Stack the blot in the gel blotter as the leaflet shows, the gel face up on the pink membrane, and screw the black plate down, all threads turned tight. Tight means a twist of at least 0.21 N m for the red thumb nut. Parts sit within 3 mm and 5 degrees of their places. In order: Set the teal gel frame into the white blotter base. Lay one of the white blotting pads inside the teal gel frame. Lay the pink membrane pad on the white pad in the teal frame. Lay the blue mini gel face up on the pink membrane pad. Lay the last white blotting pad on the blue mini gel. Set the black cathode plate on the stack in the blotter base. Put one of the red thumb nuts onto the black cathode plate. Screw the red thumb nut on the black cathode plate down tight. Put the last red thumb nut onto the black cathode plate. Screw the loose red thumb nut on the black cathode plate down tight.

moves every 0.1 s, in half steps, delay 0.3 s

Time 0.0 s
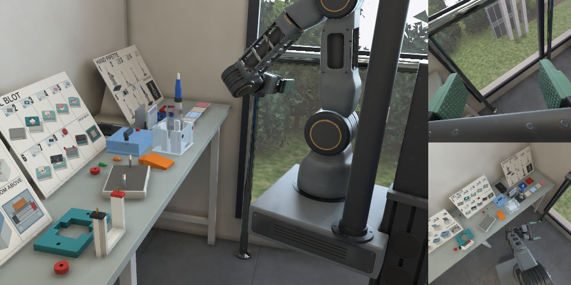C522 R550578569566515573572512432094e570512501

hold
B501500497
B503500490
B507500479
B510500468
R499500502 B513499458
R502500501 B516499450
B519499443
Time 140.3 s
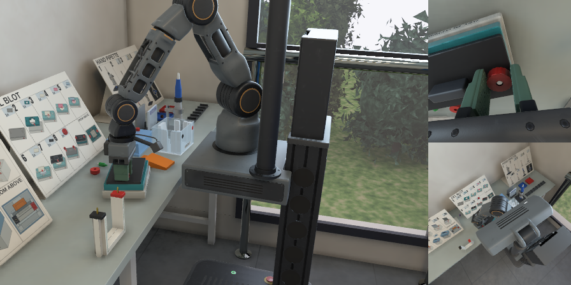C522 R441640518500600500496500400029e487523546

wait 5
R500500500500514500500
R500500500500528500500
R501500498500534500500
R501500498500532500500
R501498498498526499500
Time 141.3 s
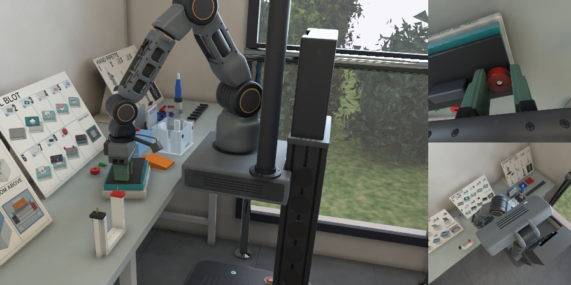C522 R441640518500600500491500400029e487523546

R498498499498518499500
R498500499
R498500499499504502500
hold
hold
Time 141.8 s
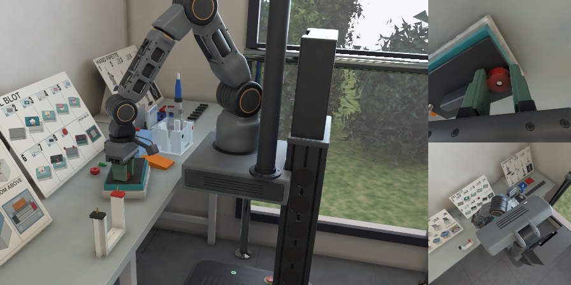C522 R441640518500600500469500405028e487523546

R499498497500502500514
hold
hold
hold
hold
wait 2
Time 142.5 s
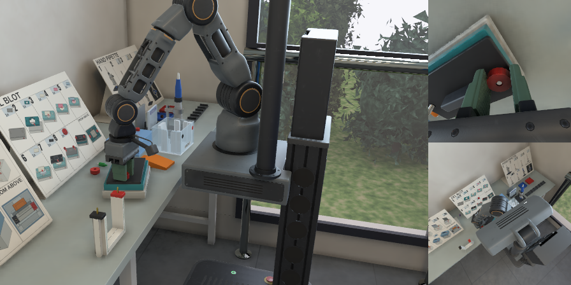C522 R441639518500600500468500405033e487523546

hold
R501486503
R501470503500498500506
R497456507500488500500
R487452514499476502500
R475454528500458504500
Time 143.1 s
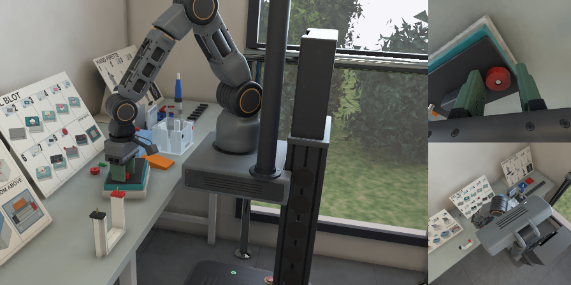C522 R441638518500600500468500405042e488523547

R465460541501444507500
R458472546499438511500
R457484548498436513500
R460496547503434512500
R461504545506434512500
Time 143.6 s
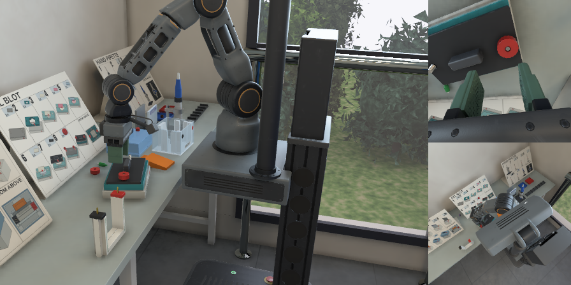C522 R436626524497600499497499400048e494519553

R461510545506434507500
R463514545507436503500
R464520543510436498500
R465524541512436494500
R464530543511434492500
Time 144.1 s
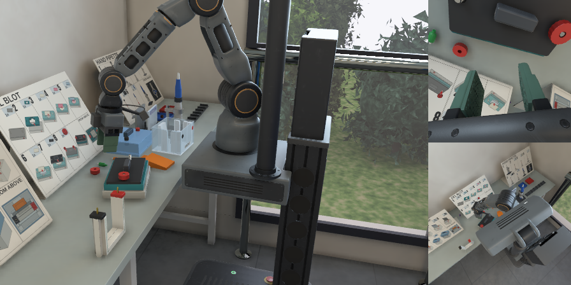C522 R425626536489599495555502417048e491519558

R467536542511436492500
R469544536508440493500
R473550529505444494500
R482546520504458497500
R493536510503472499500
